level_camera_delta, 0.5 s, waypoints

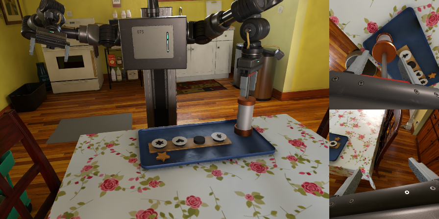R -460 141 901, 14 58 -80, -86 -32 -39, 110. L 292 277 782, 0 100 0, -65 0 -76, 70. Base. Camera 458, -2 40 92, 100 4 0

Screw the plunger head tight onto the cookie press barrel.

R500500500 L500508500499560500492 B500500500
